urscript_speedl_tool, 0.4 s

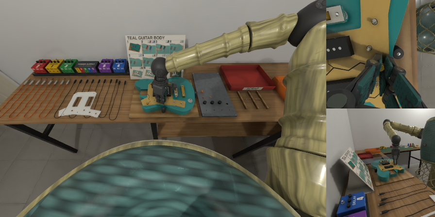R -13 552 450, 0 100 0, -43 0 -90, 8. Base. Head 7 55. Camera 635, 0 82 57, 100 0 0

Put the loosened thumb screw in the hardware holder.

speedl(in_tool([0.002, -0.001, 0.000, 0.00, 0.00, -0.01]), a=5)
rq_move(212)
set_base([0.000, 0.000, 0.000])
set_head([0.00, 0.00])
